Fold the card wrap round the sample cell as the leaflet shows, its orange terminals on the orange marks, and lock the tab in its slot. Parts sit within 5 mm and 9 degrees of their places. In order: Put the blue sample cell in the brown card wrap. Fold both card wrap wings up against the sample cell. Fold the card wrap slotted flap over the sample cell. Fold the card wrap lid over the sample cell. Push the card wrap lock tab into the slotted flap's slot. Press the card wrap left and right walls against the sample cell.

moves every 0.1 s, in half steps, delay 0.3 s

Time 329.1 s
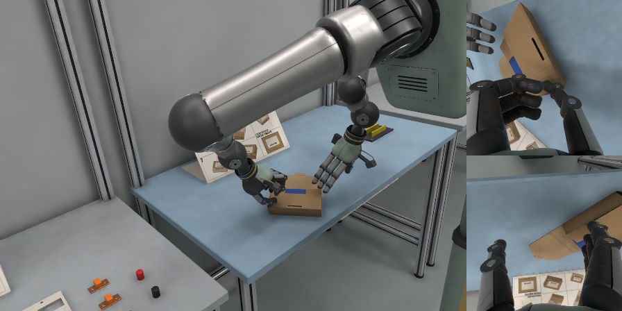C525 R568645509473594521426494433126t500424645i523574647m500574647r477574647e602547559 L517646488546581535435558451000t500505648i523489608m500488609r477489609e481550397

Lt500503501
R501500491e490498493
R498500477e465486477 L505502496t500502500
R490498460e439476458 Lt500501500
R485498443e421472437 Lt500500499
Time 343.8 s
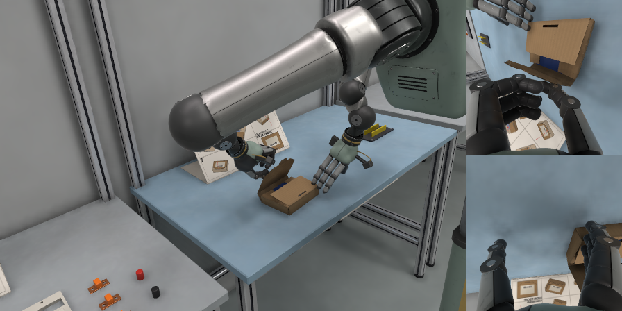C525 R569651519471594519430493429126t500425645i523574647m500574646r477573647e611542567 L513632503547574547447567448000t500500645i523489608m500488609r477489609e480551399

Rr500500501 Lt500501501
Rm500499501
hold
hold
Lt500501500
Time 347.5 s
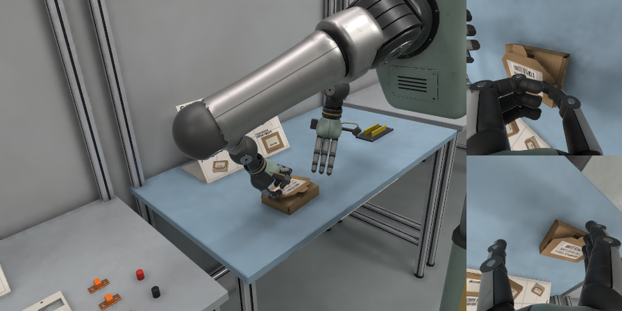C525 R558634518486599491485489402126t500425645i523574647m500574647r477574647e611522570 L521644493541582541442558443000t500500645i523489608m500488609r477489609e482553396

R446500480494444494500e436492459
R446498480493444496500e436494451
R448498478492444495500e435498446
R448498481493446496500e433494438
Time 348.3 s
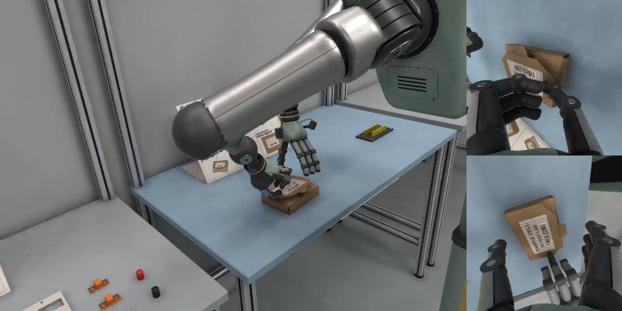C525 R536633510508597477556476421126t500425645i523574647m500574647r477574647e588518552 L521644493541582541442558443000t500501645i523489608m500488609r477489609e482553396

hold
hold
R504498500 Lt500501500
hold
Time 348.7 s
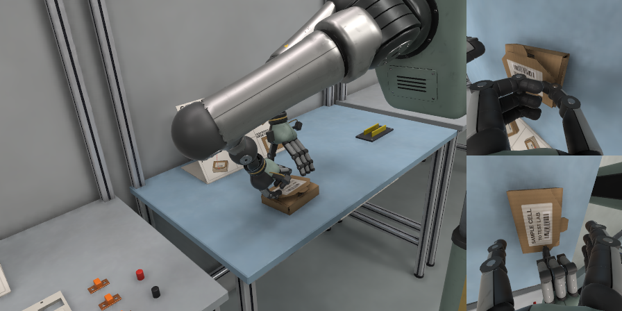C525 R531633508514596477569474433126t500425645i523574647m500574647r477574647e581519543 L521644493541582541442558443000t500500645i523489608m500488609r477489609e482553396

hold
Ri500502499r500501499
Ri500509496r500509496
Ri500517491r500517491
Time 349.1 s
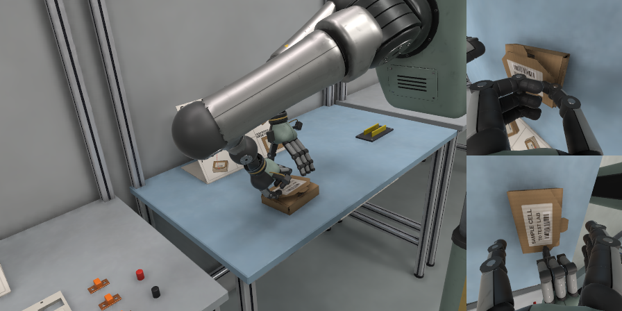C525 R531633508514596477569474432126t500425645i523574647m500574647r477574647e581519543 L521644493541582541442558443000t500500645i523489608m500488609r477489609e482553396

Ri500523486r500517491
Ri500517489r500517489
Ri500511492r500514489
Ri500507495r500510492
Ri500505496
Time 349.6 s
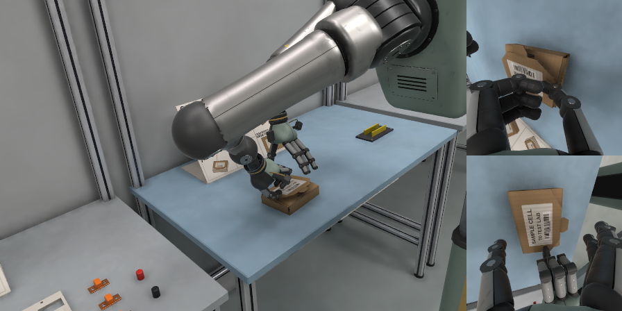C525 R531633508514596477569474432126t500425645i523589639m500574647r477588640e581519543 L521644493541582541442558443000t500500645i523489608m500488609r477489609e482553396

hold
R506506499
R508516495502502501500i500502498 L503498499
R512528493i500503498 L503496499
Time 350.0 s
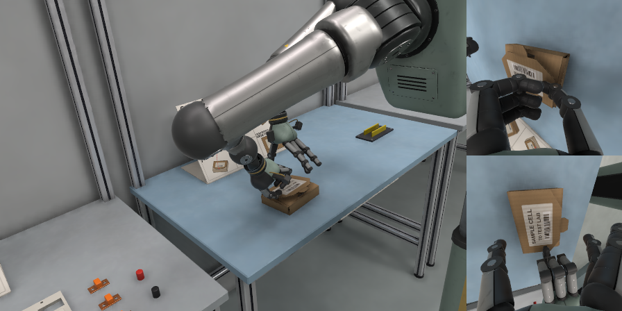C525 R531633508514596477569474432126t500424645i523602629m500574647r477602629e581519543 L521644493541582541442558443000t500500645i523489608m500488609r477489609e482553396

R515540491502502504500e506542506 L503494499
R513542492e504548505
R508538495e500538496
R504528498e495530492
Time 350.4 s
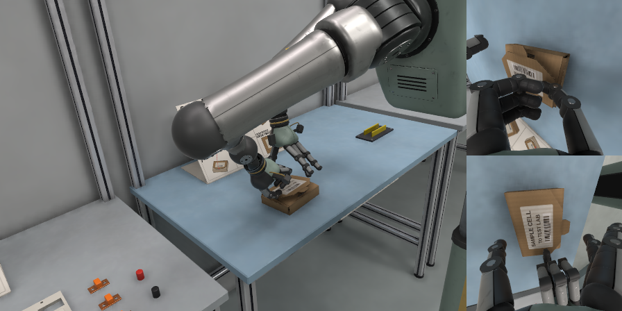C525 R532638507513597478568475431126t500425645i523601631m500574647r477603629e581524544 L521644493541582541442558443000t500500645i523489608m500488609r477489609e482553396

R504522498e497524493 L502498501t500501501
R503512499e498520496
hold
hold
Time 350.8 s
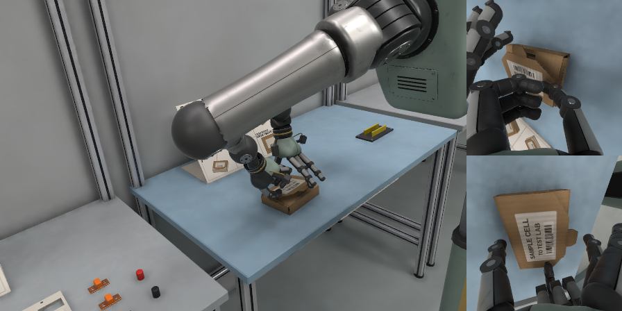C525 R533646506512597478568476431126t500425645i523602629m500574647r477603629e582531544 L521644493541582541442558443000t500500645i523489608m500488609r477489609e482553396

hold
L503498499
hold
hold
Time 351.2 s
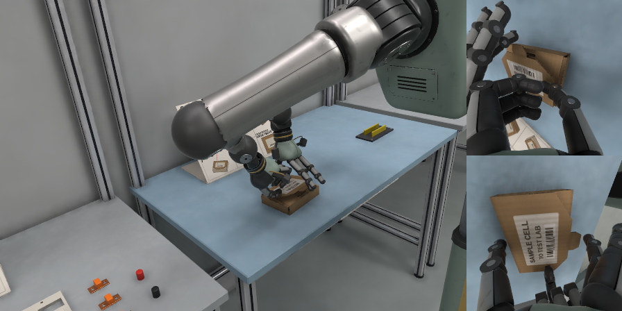C525 R533647506512597478568476431126t500425645i523602629m500574647r477603629e582532544 L521644493541582541442558443000t500500645i523489608m500488609r477489609e482553396

R503500499502500501500t500501500m500498500
Rt500505500m500495500 L503498499
R504500498501500503500t500508500m500492500
Rt500510500m500490500
Rt500504500m500499500
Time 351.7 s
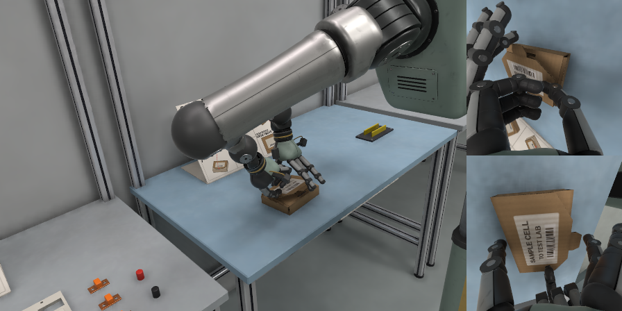C525 R533647506511597479568477431126t500425645i523602629m500572647r477603629e582532544 L521644493541582541442558443000t500500645i523489608m500488609r477489609e482553396

Rt500502502i500497502m500494503r500497503
Rt500506503i500494505m500488504r500494505 Lt500501500
Rt500507503i500494505m500486504r500494505
Rt500509502i500494505m500486502r500494505
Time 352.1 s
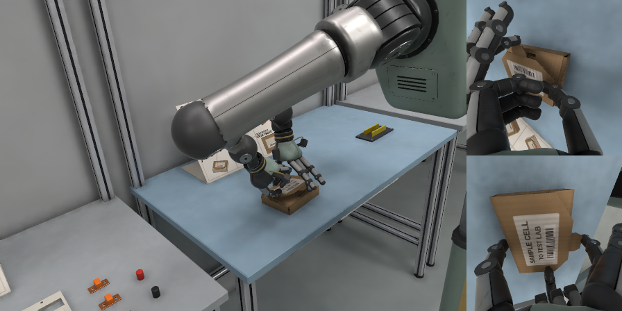C525 R533648506510597479569478431119t500431645i523602629m500567646r477603629e582532544 L521643493541582541442558443000t500500645i523489608m500488609r477489609e482553396

Ri500494505m500487502r500494505
Rt500509502i500493505m500488502r500493505
Ri500493504r500493505
Ri500493504r500494504
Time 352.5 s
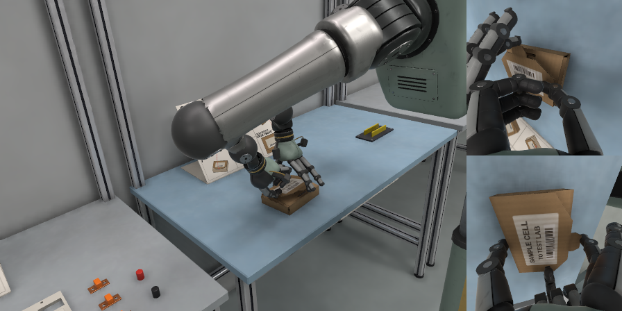C525 R533647506510597479569478431118t500430646i523596634m500565648r477597634e582532544 L521643493541582541442558443000t500500645i523489608m500488609r477489609e482553396

R503500499502500501500i500493504r500494504
R503502499i500493504 Lt500502501
R502502501502500501500i500493504
R502502501502500501500
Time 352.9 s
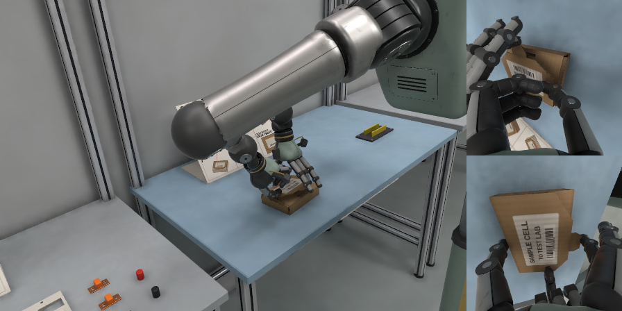C525 R533647506510597479569478431117t500431646i523587640m500565648r477588640e582532544 L521643493541582541442558443000t500500645i523489608m500488609r477489609e482553396

R504502500i500496502
hold
hold
R503500499500500500500t500511503m500484503r500501499
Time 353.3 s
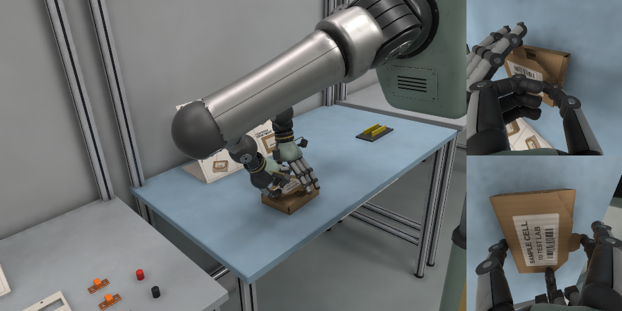C525 R533648506509598481569480430117t500431646i523581644m500565648r477585642e582532544 L521643493541582541442558443000t500500645i523489608m500488609r477489609e482553396

Rt500519504i500501499m500472503
R504500500502500501500t500521504m500468502 Lt500501500
R503502502t500522504i500500499m500468502r500498501
Ri500499500r500497502
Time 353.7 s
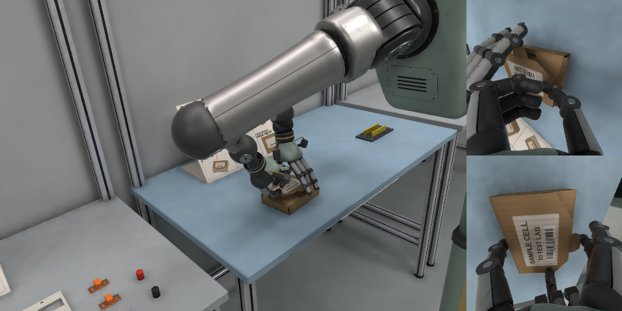C525 R533648506509598481569480430117t500431646i523579645m500565648r477585642e582532544 L521644493541582541442558443000t500500645i523489608m500488609r477489609e482553396

R502500501t500522504m500471502r500496502
R503500499t500524501m500482499 Lt500504503
R502500501t500524500m500485498r500499500
R502500501m500484498r500499500
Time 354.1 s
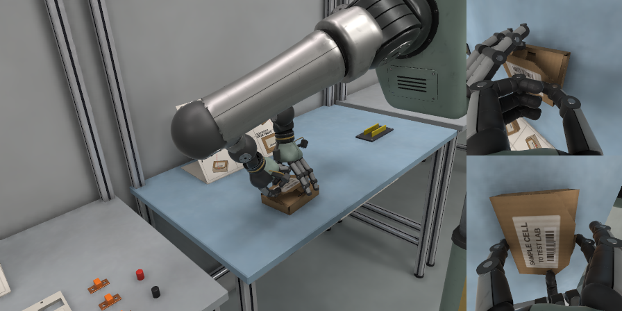C525 R533648507507598483569482430098t500435647i523578644m500550650r477584643e582532544 L521643493541582541442558443000t500498643i523489608m500488609r477489609e482553396

R502500501t500518500m500484499r500498501 Lt500505503
Rt500512501i500499501m500490501r500497501 Lt500506504
Rt500507501m500497501r500497501 Lt500507504
Rt500504500m500502500r500497501 Lt500507504
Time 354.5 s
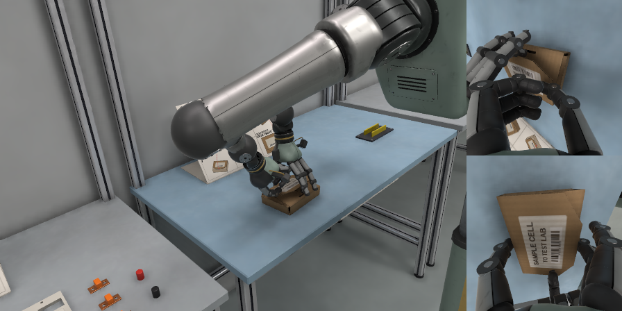C525 R532649507507598483569483430091t500440647i523578644m500549648r477581644e582532544 L521643493541582541442558443000t500497643i523489608m500488609r477489609e482553396

Rt500502500m500504499r500499500 Lt500507504
Rt500501500i500502499m500504499r500502499 Lt500508503
Rt500505501m500499500 L504502500
Rt500507501i500501499m500493501r500501500
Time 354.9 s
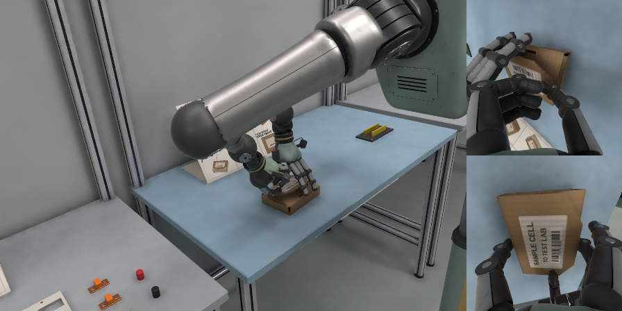C525 R532649507508598483569482430095t500439646i523577645m500552649r477578645e582532544 L521643493541582541442558443000t500498644i523489608m500488609r477489609e482553396

Rt500509501m500489501
Rt500511502i500499500m500487501
Rm500487501r500499500
Rt500513501i500500501m500486500
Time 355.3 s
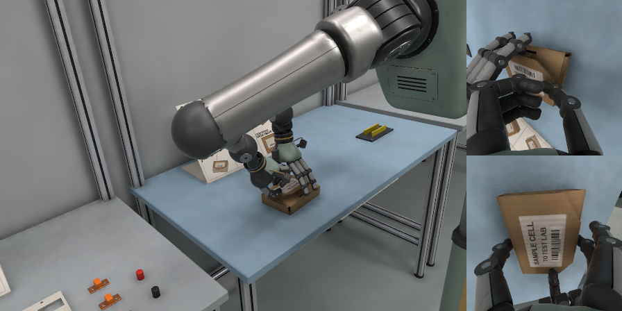C525 R532649508508598482569482430099t500439646i523578644m500555648r477579644e582533544 L521643493541582541442558443000t500501645i523489608m500488609r477489609e482553396

Rm500487500r500499500 Lt500504502
hold
Rt500509501m500491501
Rt500504501m500496501
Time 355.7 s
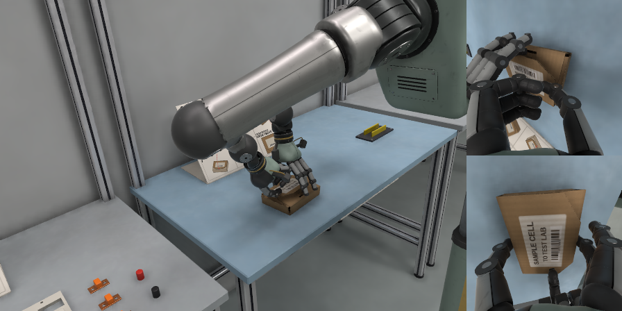C525 R532649507508598482569482430097t500439646i523578645m500553648r477578645e582533544 L521643493541581541442558443000t500501645i523489608m500488609r477489609e482553396

Rt500499500m500500501 Lt500504502
hold
Rt500499500m500500499 Lt500503502
R503498499i500500499m500500499
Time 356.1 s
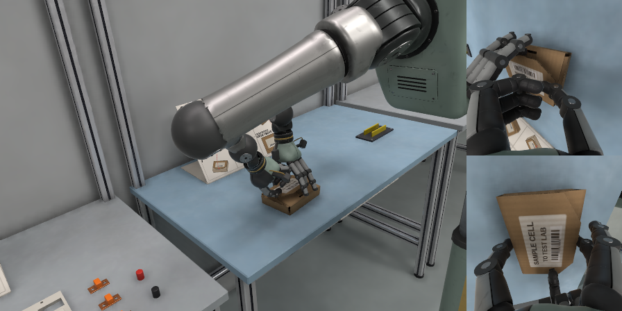C525 R532649508508598482569482430097t500439646i523578645m500554648r477577645e582533544 L521643493541581541442558443000t500501645i523489608m500488609r477489609e482553396

Rt500499501m500501500
Rt500499501 Lt500503501
Ri500501500
Lt500502501
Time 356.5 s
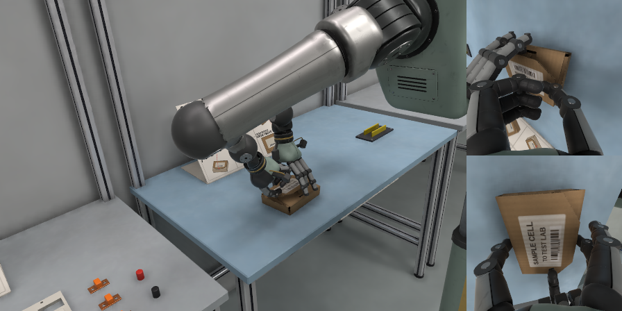C525 R532649507508598482569481430102t500437646i523578645m500556647r477577645e582533544 L521643493541582541442558443000t500501646i523489608m500488609r477489609e482553396

Lt500502501
Rt500501500m500498501
Rt500502500
Rm500497501
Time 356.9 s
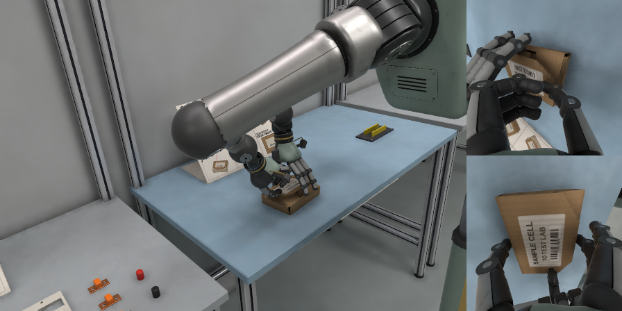C525 R532649507508598482569481430105t500436646i523579645m500558648r477577645e582533544 L521643493541582541442558443000t500501646i523489608m500488609r477489609e482553396

Rm500497500 Lt500501500
Rt500502500
Rm500497500
Rm500497500
hold
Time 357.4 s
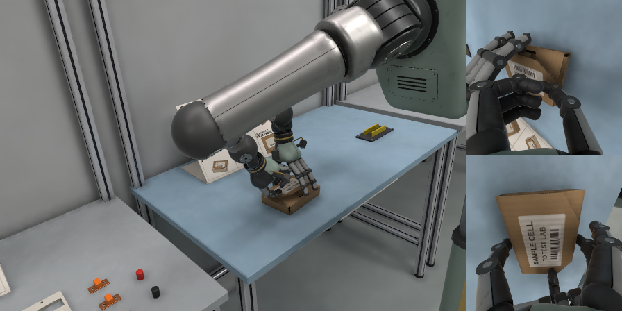C525 R532649507508598482569481430103t500437646i523579645m500557648r477577645e582533544 L521643493541582541442558443000t500501645i523489608m500488609r477489609e482553396

Rt500502500
hold
hold
hold
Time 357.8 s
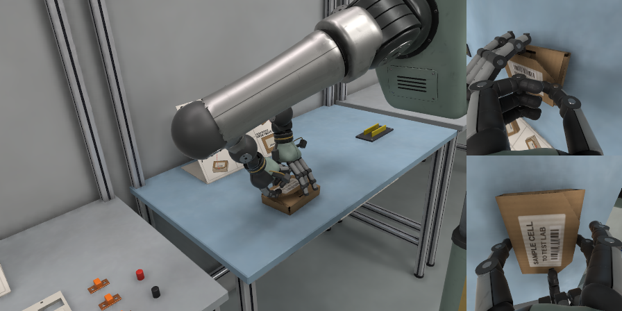C525 R532649507508598482569481430102t500437646i523579645m500557648r477577645e582533544 L521643493541582541442558443000t500500645i523489608m500488609r477489609e482553396

R503500499t500497500i500506497m500503500r500506497 Lt500501500
Rt500494500i500514492m500509500r500515492 L503500499
R503500499t500492499i500518489m500511499r500517491
Rr500513492 L504502498t500500501
Rt500498499i500511492r500511492
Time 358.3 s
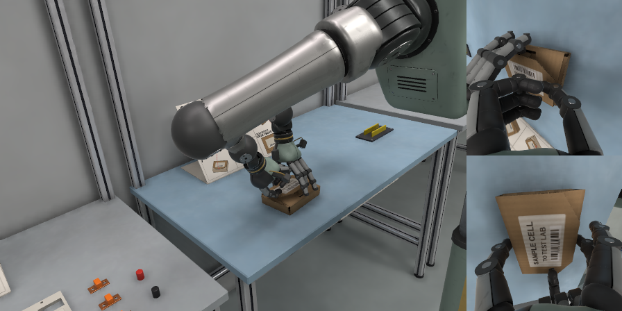C525 R532649507508598482569481430103t500437646i523580644m500557648r477578644e582533544 L521643493541582541442558443000t500501645i523489608m500488609r477489609e482553396

Ri500507494m500501499r500508493
Rt500501500
Ri500502498r500503497 L504500500
Ri500504496 Lt500502501
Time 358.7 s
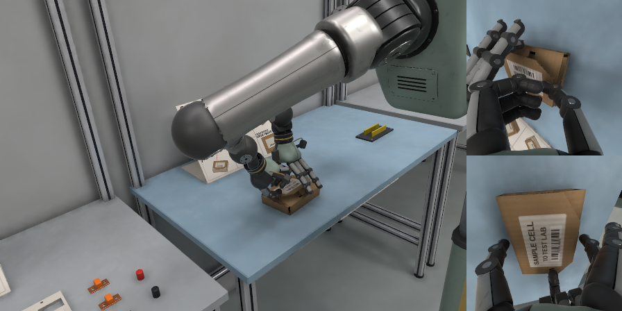C525 R532649507508598482569481430120t500430645i523599632m500568647r477598633e582533544 L521644493541582541442558443000t500500645i523489608m500488609r477489609e482553396

Ri500504496r500501499
hold
Ri500504496
Ri500504496
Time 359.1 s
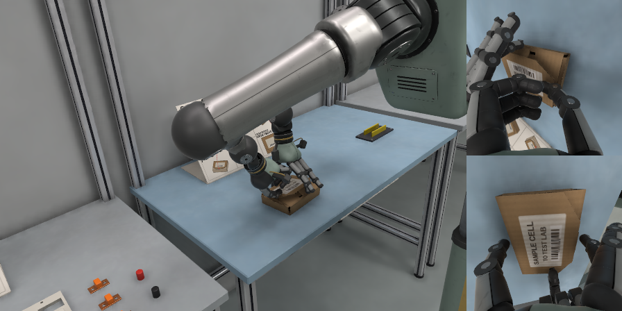C525 R532649507508598482569481430119t500431645i523600632m500567646r477602629e582533544 L521644493541582541442558443000t500499645i523489608m500488609r477489609e482553396

L503500499t500502500
R504498498501500503500 L503502499
L504504498
R506498499503502502500 L504506498
R506498499503502502500 L504506498
hold
Lt500503502
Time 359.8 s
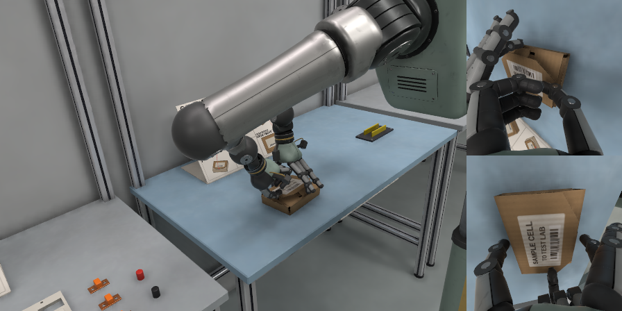C525 R532649507507598482569482430119t500431645i523599632m500567646r477602629e582533544 L522645493541582541442558443000t500500644i523489608m500488609r477489609e482554396

hold
hold
Rt500502500i500503497m500498500
Rt500505500m500494500
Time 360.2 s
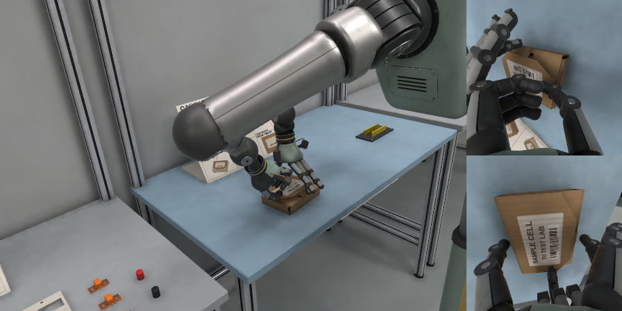C525 R533649507506598483569484429119t500431645i523599632m500567646r477602629e582533544 L522645492541582541442558443000t500499644i523489608m500488609r477489609e482554396

hold
Rt500504500m500495500
Rm500496500
Rt500502500
